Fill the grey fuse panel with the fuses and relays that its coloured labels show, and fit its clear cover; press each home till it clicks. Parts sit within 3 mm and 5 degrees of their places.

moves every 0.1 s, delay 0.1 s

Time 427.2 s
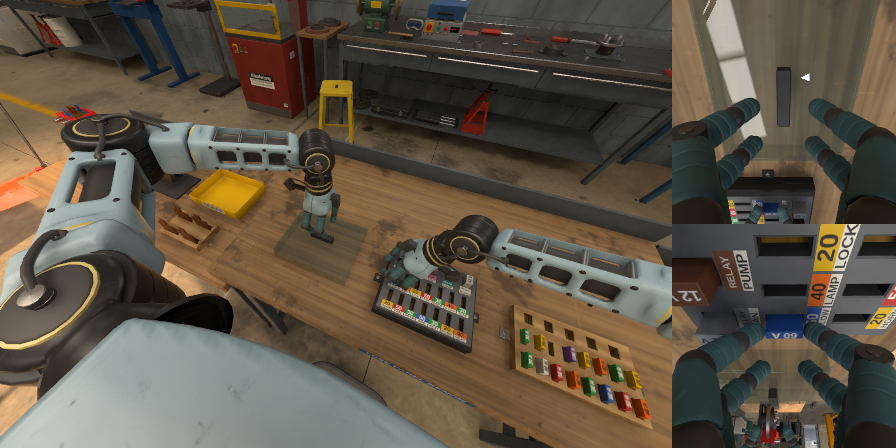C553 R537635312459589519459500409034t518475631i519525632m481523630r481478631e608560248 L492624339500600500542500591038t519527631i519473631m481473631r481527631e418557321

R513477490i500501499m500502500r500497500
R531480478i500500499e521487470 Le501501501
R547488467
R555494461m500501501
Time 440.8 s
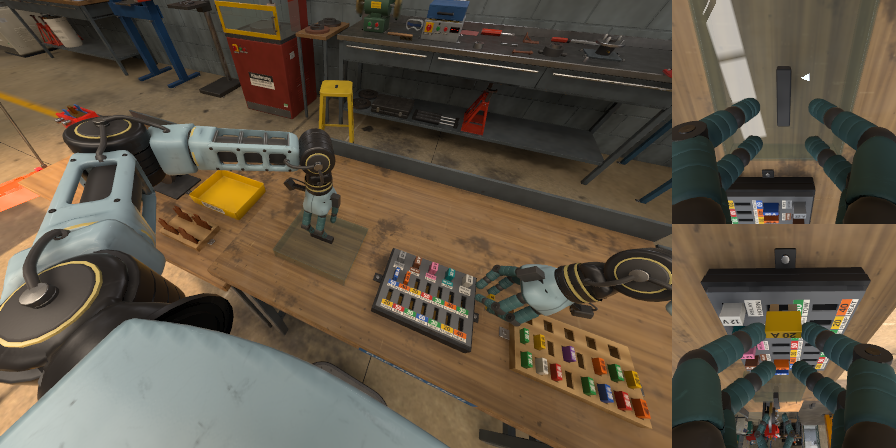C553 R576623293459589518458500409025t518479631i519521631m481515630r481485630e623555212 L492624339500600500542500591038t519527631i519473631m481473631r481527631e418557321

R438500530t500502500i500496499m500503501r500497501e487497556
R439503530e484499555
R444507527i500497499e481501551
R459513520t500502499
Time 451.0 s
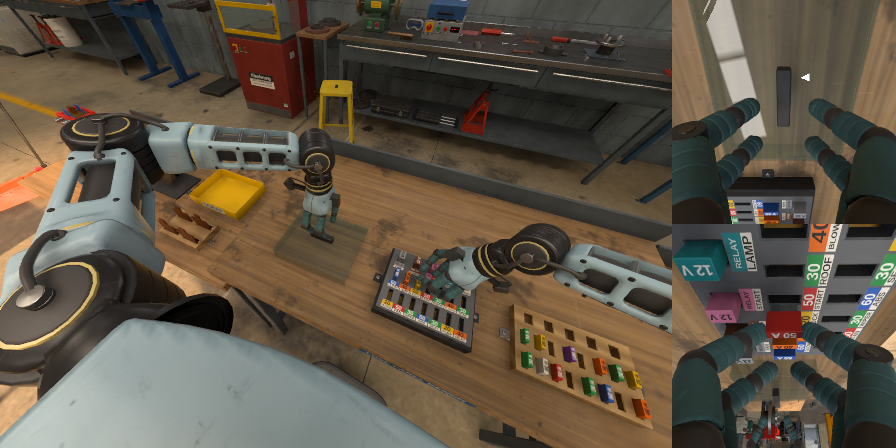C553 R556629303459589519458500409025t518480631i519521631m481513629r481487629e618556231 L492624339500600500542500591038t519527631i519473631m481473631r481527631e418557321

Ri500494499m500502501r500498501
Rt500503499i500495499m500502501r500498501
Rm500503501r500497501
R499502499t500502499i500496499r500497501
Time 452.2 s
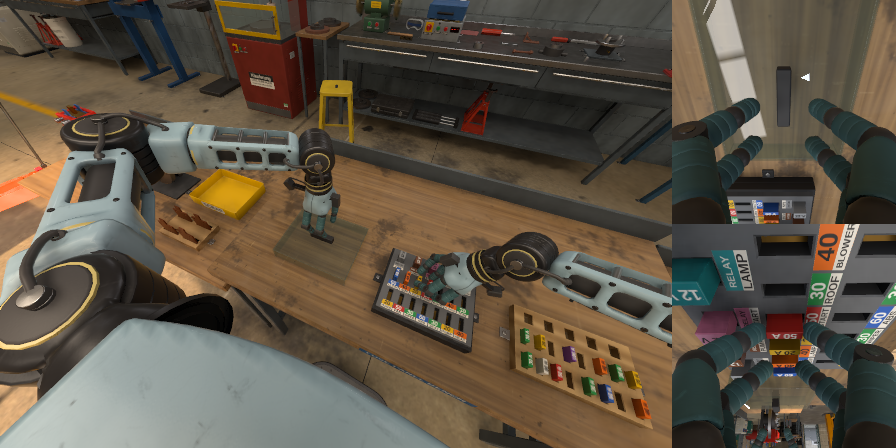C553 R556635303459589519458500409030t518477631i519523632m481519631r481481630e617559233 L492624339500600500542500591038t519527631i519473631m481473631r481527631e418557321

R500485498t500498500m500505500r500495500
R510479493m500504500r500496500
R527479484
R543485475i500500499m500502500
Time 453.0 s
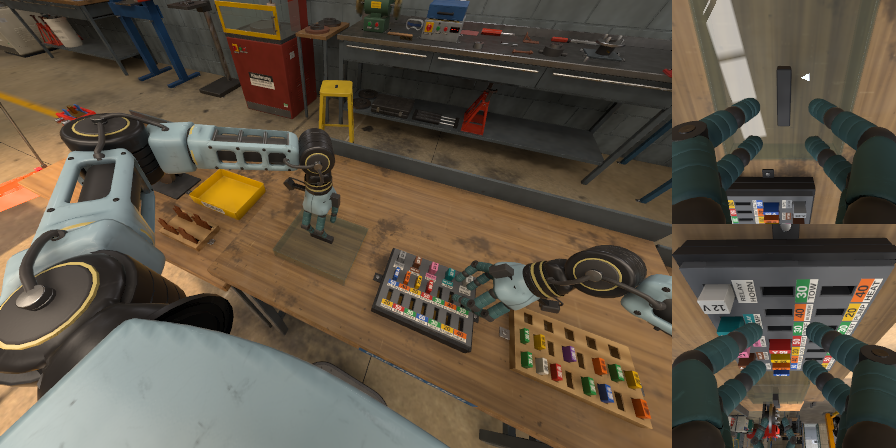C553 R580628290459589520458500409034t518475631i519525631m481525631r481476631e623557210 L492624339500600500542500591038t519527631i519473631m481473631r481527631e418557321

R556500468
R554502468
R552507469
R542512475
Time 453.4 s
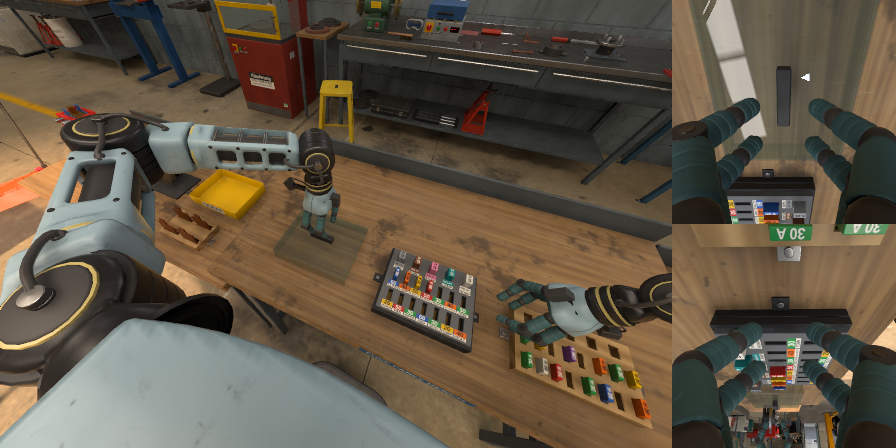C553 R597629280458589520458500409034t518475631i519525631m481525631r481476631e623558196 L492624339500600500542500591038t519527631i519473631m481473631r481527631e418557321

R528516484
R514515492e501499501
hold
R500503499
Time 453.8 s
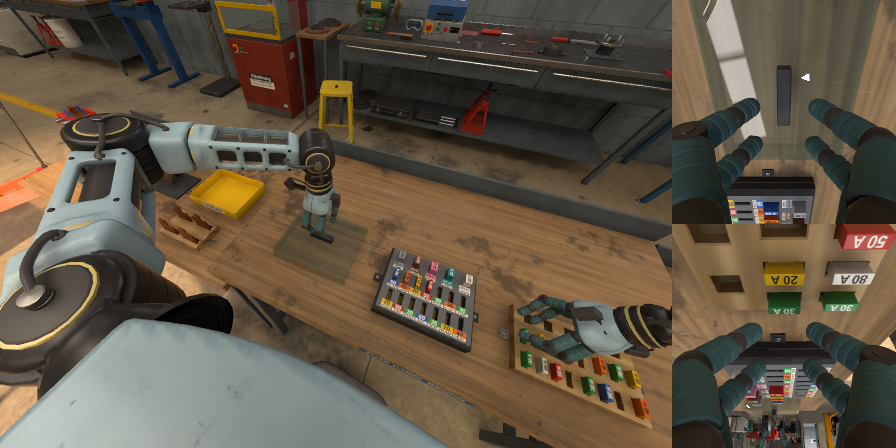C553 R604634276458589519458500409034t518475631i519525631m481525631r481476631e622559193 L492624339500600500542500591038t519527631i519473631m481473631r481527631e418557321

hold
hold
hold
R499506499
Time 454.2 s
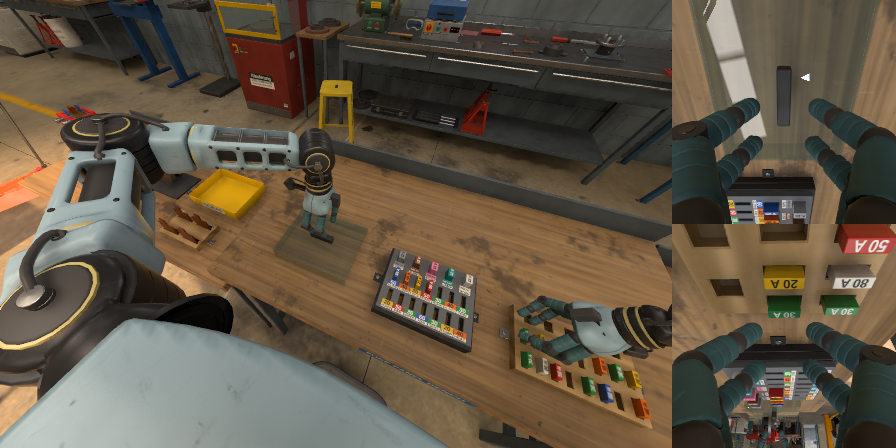C553 R605634276459589519458500409034t518475631i519525631m481525631r481476631e622559194 L492624339500600500542500591038t519527631i519473631m481473631r481527631e418557321

R498512499
R498516499
R499514500t500505500i500496500m500496500r500504500
R499510499
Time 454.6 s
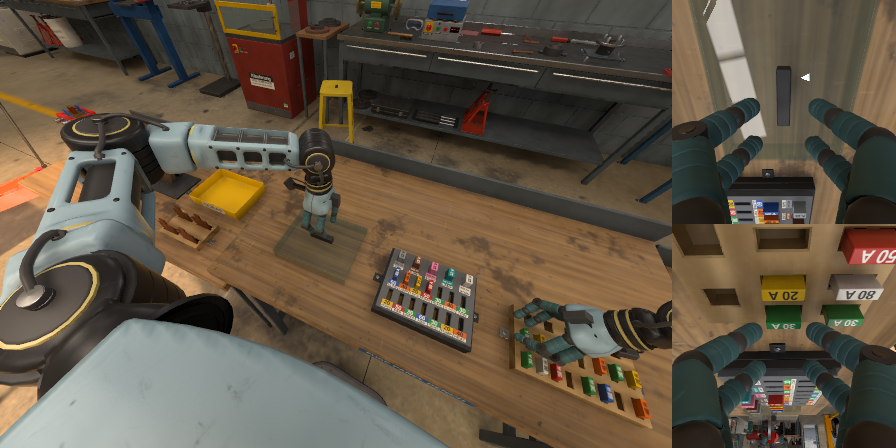C553 R604639276459589519458500409030t518478631i519524631m481523631r481477631e622560195 L492624339500600500542500591038t519527631i519473631m481473631r481527631e418557321

R499505499i500496500m500496500
R499502499t500503499i500496499m500496499r500503499
R499499499t500509497i500486496m500487496r500513496
R499490499t500515495i500478492m500479492r500521492
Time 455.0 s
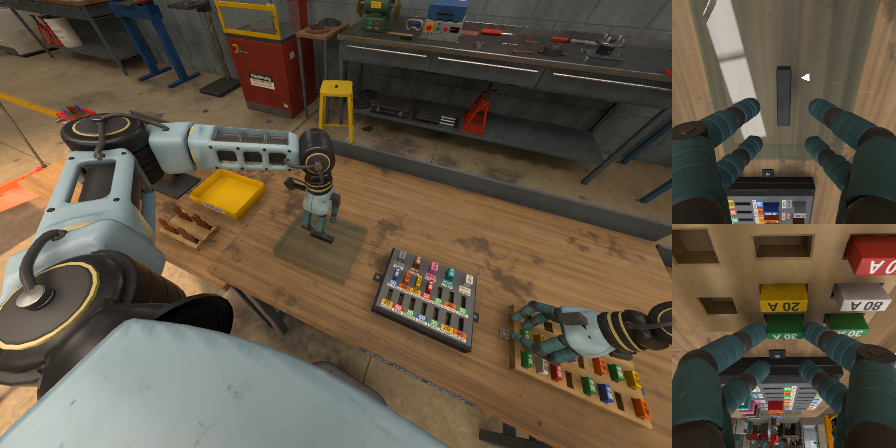C553 R604640276459589519458500409025t518480631i519522631m481518630r481482630e623560195 L492624339500600500542500591038t519527631i519473631m481473631r481527631e418557321

R499477500t500514495
R494462503t500513496i500481494m500491497r500509497
R485454507t500509497i500486496m500501501r500499501
R470463516t500506498i500489497m500504502r500496502
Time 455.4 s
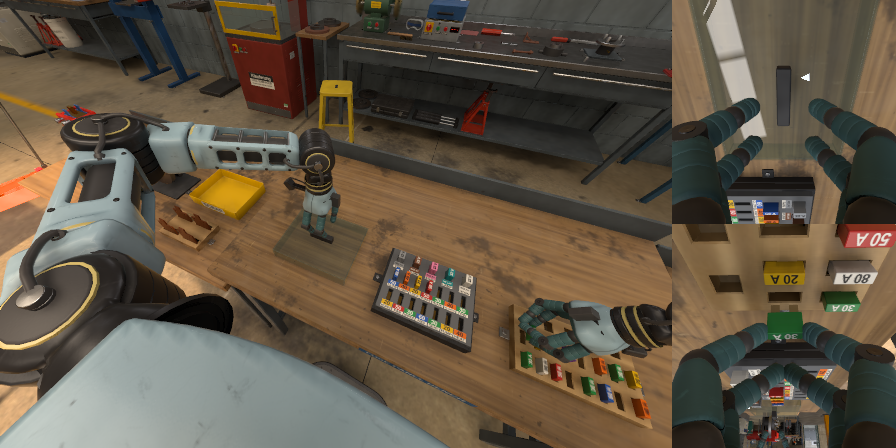C553 R601627278459589519458500409024t518481630i519521631m481507627r481493627e622558193 L492624339500600500542500591038t519527631i519473631m481473631r481527631e418557321

R456477524t500504499i500492498m500506503r500494503
R447491530t500503500i500493499m500507503r500493503
R444497532t500503500i500495499m500507502r500493502e501495542
R443499532t500502500i500496499r500494502e499494547
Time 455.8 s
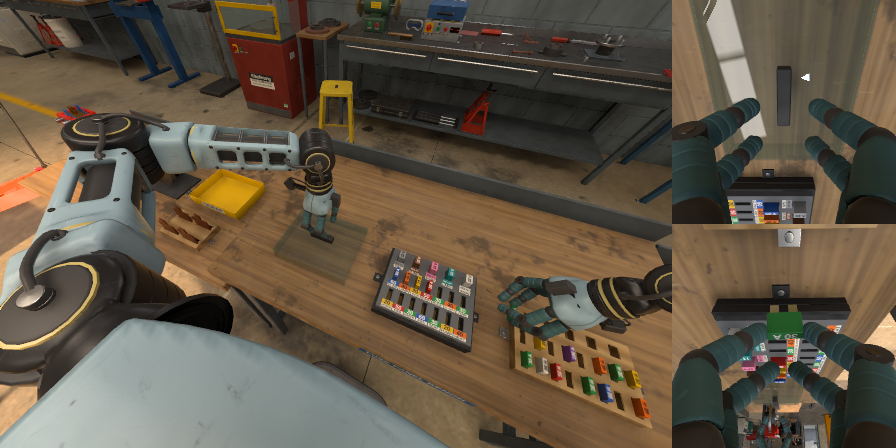C553 R586624287459589519458500409025t518480631i519522631m481513629r481487629e623556203 L492624339500600500542500591038t519527631i519473631m481473631r481527631e418557321

R443500531m500504501e496494550
R445503529i500497499m500503501r500497501
R450508526t500502499
R465514518i500497499m500502500r500498500
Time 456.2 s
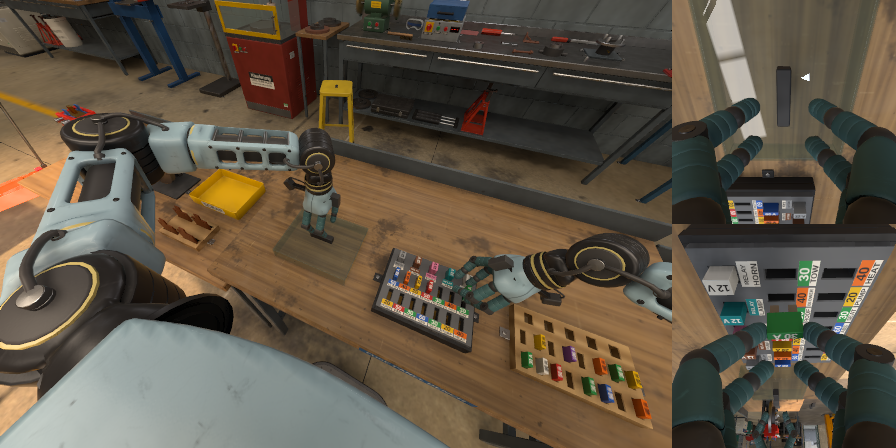C553 R567624298459589518458500409026t518480631i519522631m481517630r481483630e621555221 L492624339500600500542500591038t519527631i519473631m481473631r481527631e418557321

R481517510m500502500
R493513503i500498499
Ri500497499
Rt500503499i500494498m500498499r500502499
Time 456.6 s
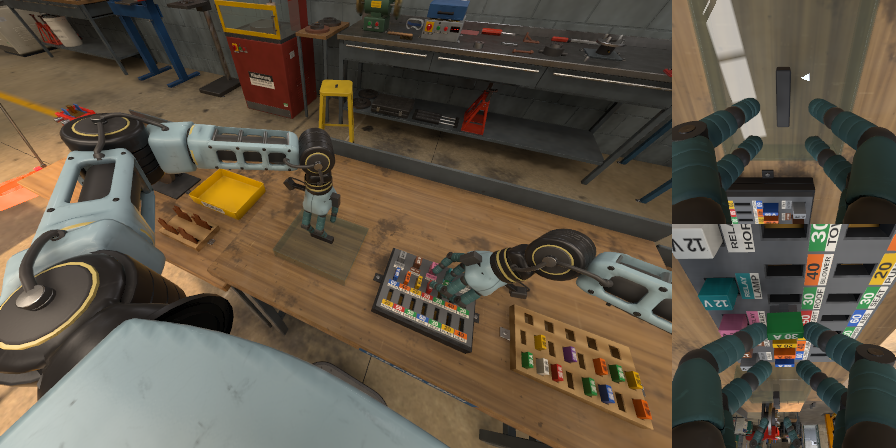C553 R562629300459589519458500409026t518480631i519523631m481519630r481481630e620557226 L492624339500600500542500591038t519527631i519473631m481473631r481527631e418557321

Rt500505499i500492498m500495499r500505499
Ri500491498m500494499r500506499
R500501499t500506499i500491498m500495499r500505499
R500505499t500505499i500492499m500498500r500501500
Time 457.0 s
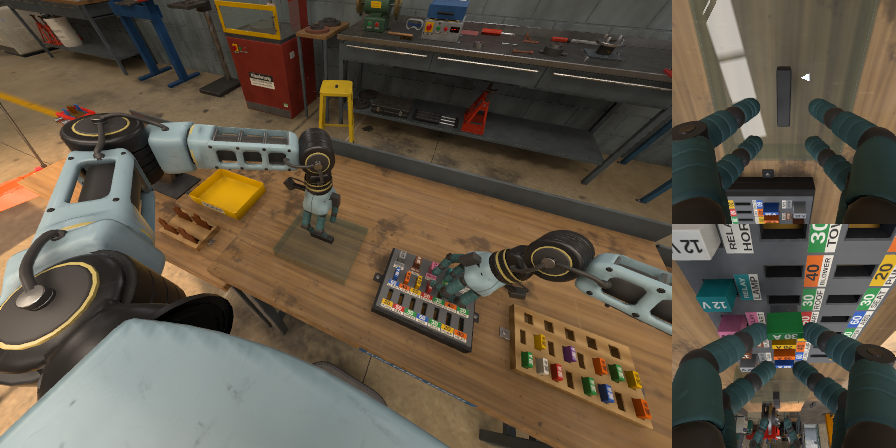C553 R562629300459589519458500409025t518481631i519521631m481514629r481486629e620557226 L492624339500600500542500591038t519527631i519473631m481473631r481527631e418557321

R500511499t500504499i500494499m500502500r500498500
R500514499t500502499i500495499m500503501r500497501
R500514500i500497499
R500510500t500501500i500499500m500499500r500501500
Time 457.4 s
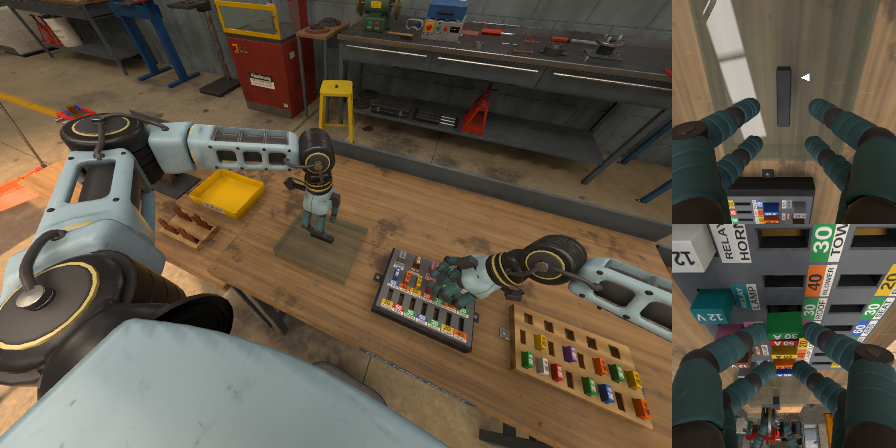C553 R562634300459589519458500409026t518480631i519522631m481515630r481485630e620559227 L492624339500600500542500591038t519527631i519473631m481473631r481527631e418557321

R500507499t500499500i500501500m500499499r500501499
Rt500497500i500503500m500501499r500499499
R500500499t500495500i500504500m500504500r500496500
R501489499t500495500i500505499m500508501r500492501
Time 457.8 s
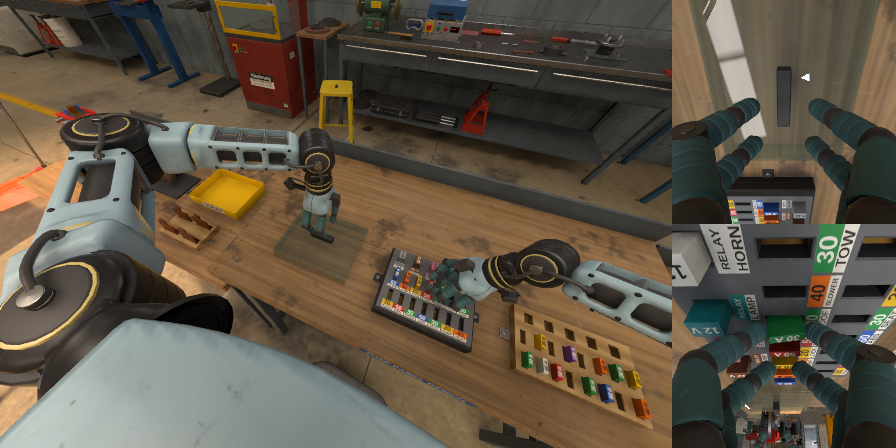C553 R562635300459589519458500409032t518478631i519525632m481516629r481484629e619559227 L492624339500600500542500591038t519527631i519473631m481473631r481527631e418557321

R504479497t500497500i500502500m500508502r500492502
R520477488t500499500i500499500
R539482478m500504501r500496501
R553490470i500498500e511497454
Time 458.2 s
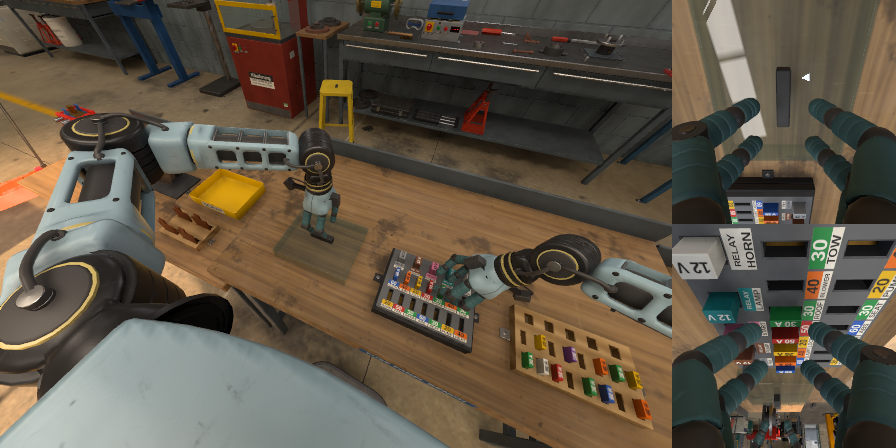C553 R571628296459589519458500409035t518475631i519526631m481524631r481476631e622557220 L492624339500600500542500591038t519527631i519473631m481473631r481527631e418557321

R558496467e507499453
R559499467e504500455
R559500468e501502458
R560500468e499502462
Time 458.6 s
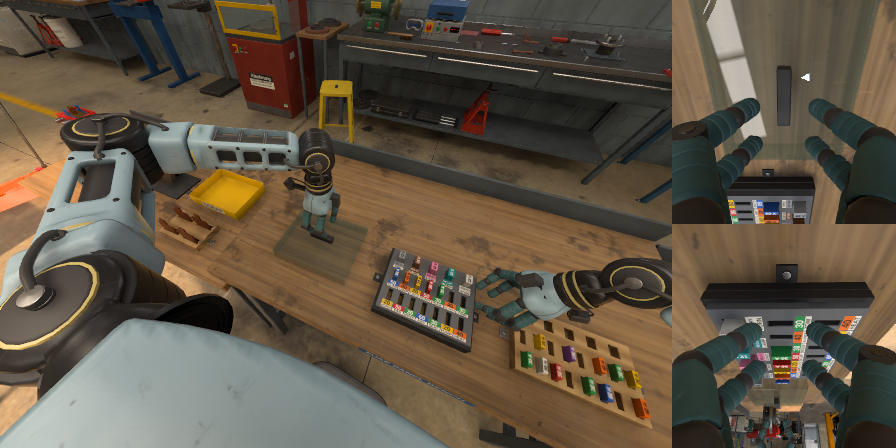C553 R589628287459589520458500409035t518475631i519526631m481524631r481476631e623557203 L492624339500600500542500591038t519527631i519473631m481473631r481527631e418557321

R560500467e497502467
R560500467
R560501467
R560501467
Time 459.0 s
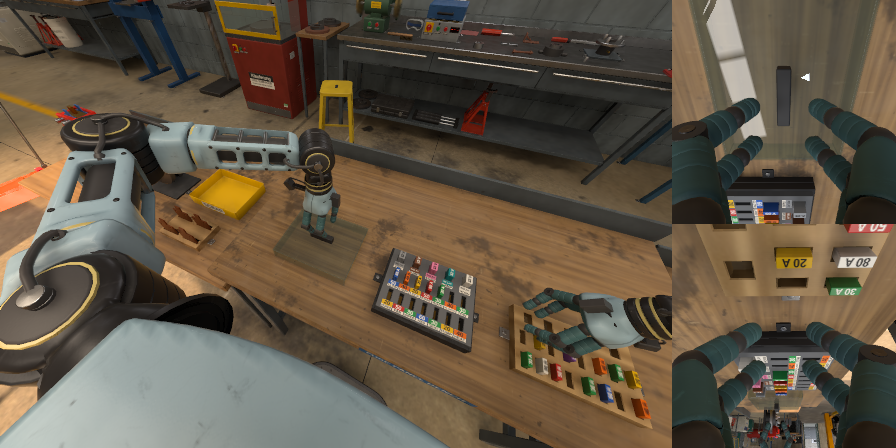C553 R610628275458589519458500409035t518475631i519526631m481524631r481476631e622558192 L492624339500600500542500591038t519527631i519473631m481473631r481527631e418557321

R559501468
R557503468
R552507471
R539513478
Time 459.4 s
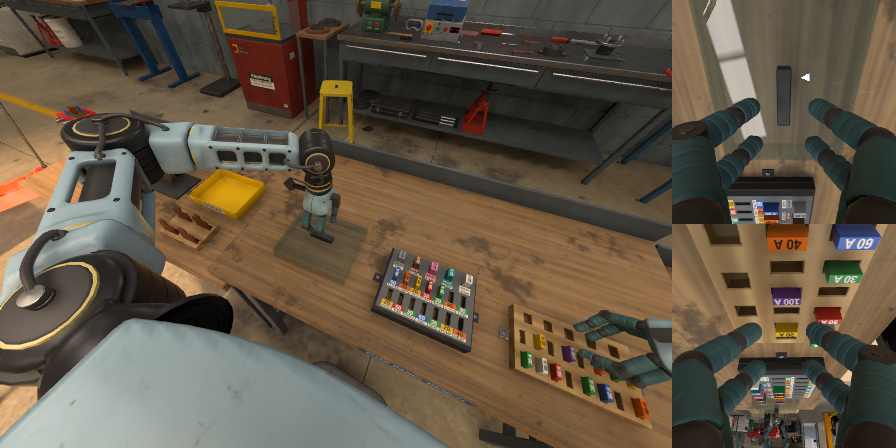C553 R630629265458589519458500409035t518475631i519526631m481524631r481476631e621559187 L492624339500600500542500591038t519527631i519473631m481473631r481527631e418557321

R523517487
R510514494
hold
hold
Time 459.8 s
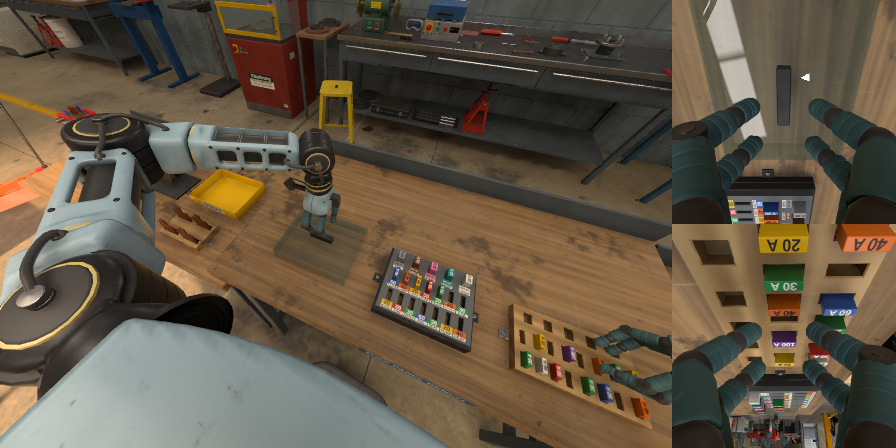C553 R636634261459589519458500409035t518475631i519526631m481524631r481476631e621560189 L492624339500600500542500591038t519527631i519473631m481473631r481527631e418557321

hold
R499499499
hold
hold
R498499500
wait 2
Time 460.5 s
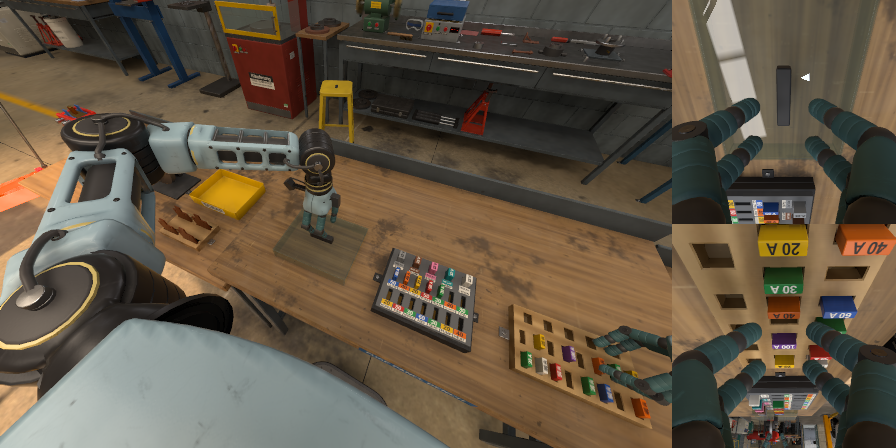C553 R636634261459589519458500409035t518475631i519526631m481524631r481476631e621560189 L492624339500600500542500591038t519527631i519473631m481473631r481527631e418557321

hold
R499505500
R499511500
R498515500
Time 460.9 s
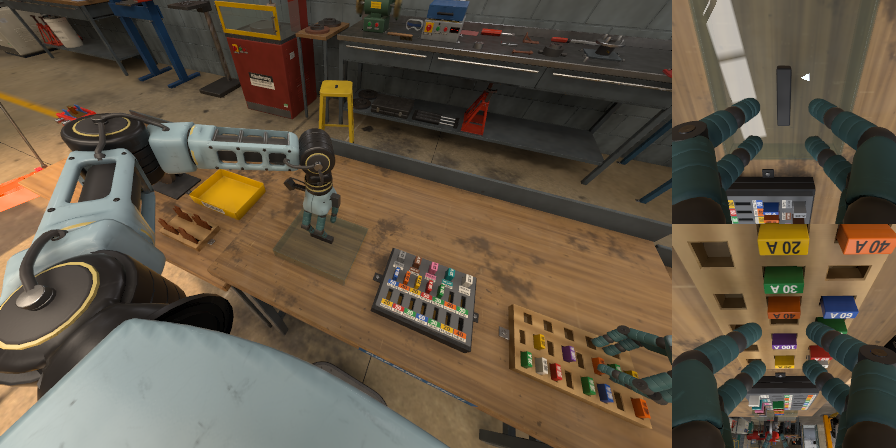C553 R636636262459589519458500409035t518475631i519526631m481524631r481476631e621560190 L492624339500600500542500591038t519527631i519473631m481473631r481527631e418557321

R498514499t500505500i500494500m500496500r500504500
R499510499t500509497i500486496m500487496r500513496
R499505499t500504500i500495500m500496500r500504500
R499502499t500509497i500486495m500487496r500513496
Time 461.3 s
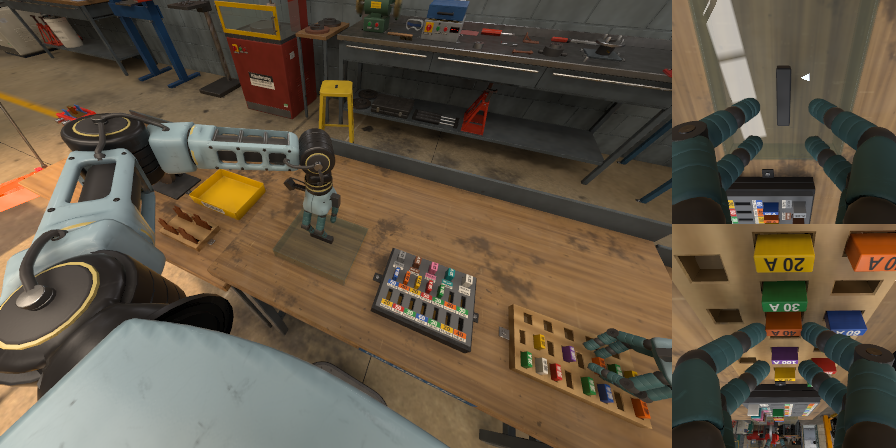C553 R636640262459589519458500409025t518479630i519521631m481517629r481483629e622561191 L492624339500600500542500591038t519527631i519473631m481473631r481527631e418557321

R499499499t500515495i500477491m500481492r500519492
R499489499t500516494i500476489m500480491r500520491
R498476500t500512496i500481492m500492496r500508496
R491461504t500508498i500486495m500501501r500499501
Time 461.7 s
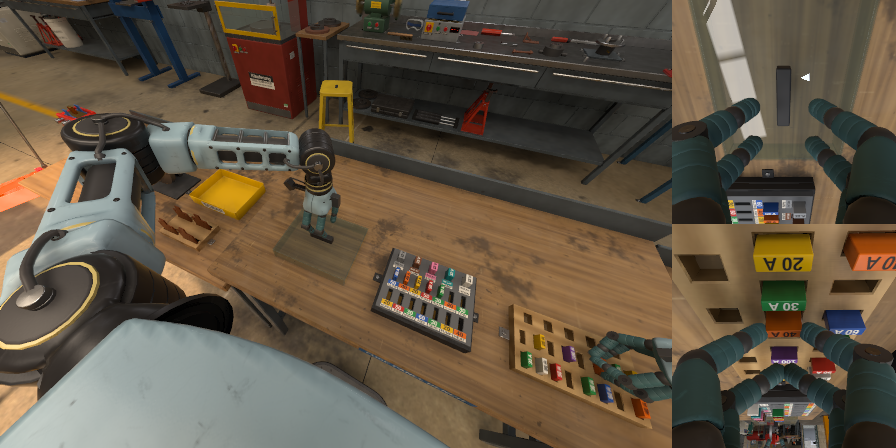C553 R636637261459589519458500409023t518480630i519520630m481506626r481494626e621560189 L492624339500600500542500591038t519527631i519473631m481473631r481527631e418557321

R481453509t500505499i500490497m500505502r500495502
R465463517t500504499i500493498m500507503r500493503
R452479524t500503500i500496499m500508503r500492503
R443492530t500502499i500497499m500508502r500492502e503495511 Le501500502
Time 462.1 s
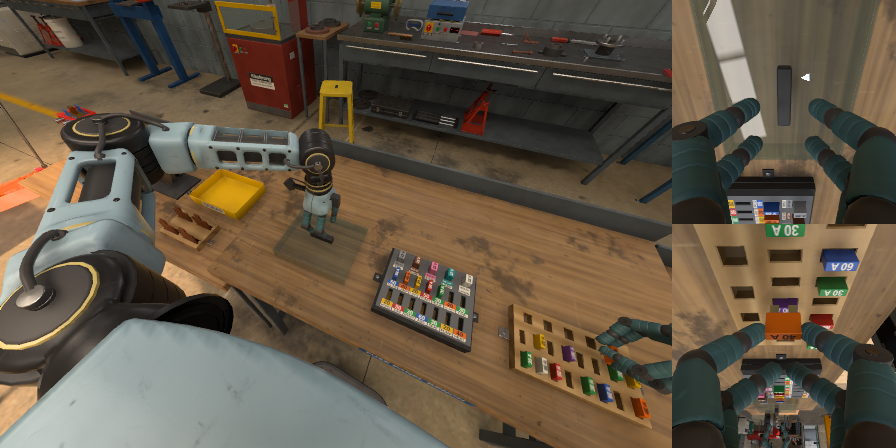C553 R626624267459589519458500409025t518479631i519520631m481512628r481488628e621558187 L492624339500600500542500591038t519527631i519473631m481473631r481527631e418557322

R440497531i500497499
R438499531t500502499r500497501
R438499531t500505499i500492498m500497499r500503499
R438499531t500509498i500485496m500490497r500510497
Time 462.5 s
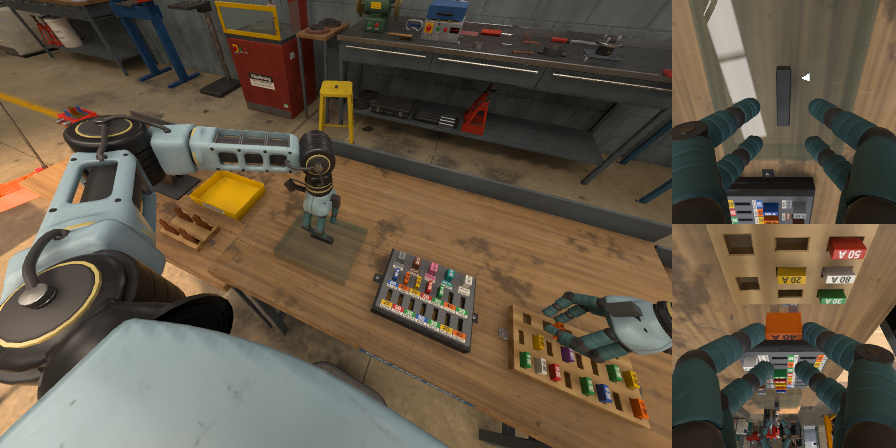C553 R605624278459589519458500409026t518479630i519521631m481517629r481483630e622558193 L492625339500600500542500591038t519527631i519473631m481473631r481527631e418557321

R438499531t500514495i500479491m500483493r500517493
R438500531t500512496i500481492m500488495r500512495
R439501531t500511497i500483494m500495499r500505499
R441504530t500508498i500488496m500502501r500498501
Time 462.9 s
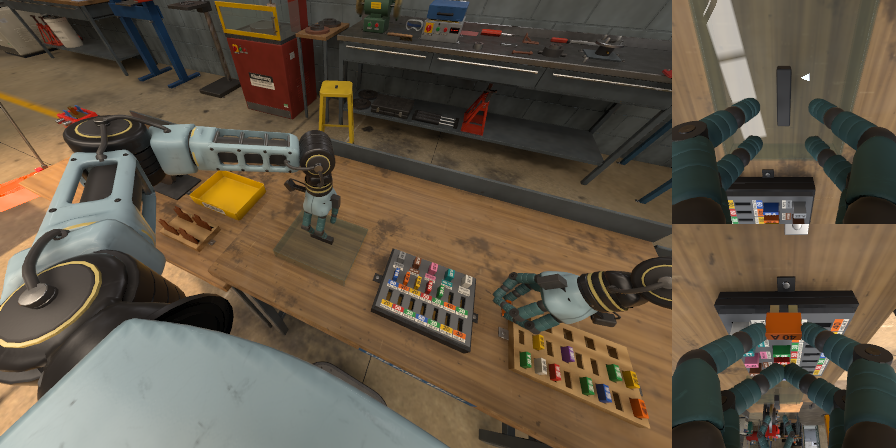C553 R584624289459589519458500409023t518480630i519520631m481506626r481494626e623558206 L492625339500600500542500591038t519527631i519473631m481473631r481527631e418557321

R445508528t500506499i500491498m500505503r500495503
R460513520t500505499i500493498m500506502r500494502
R477517510t500504500i500494499m500507503r500493503e496494526
R491514503t500503500i500495499m500506502r500494502
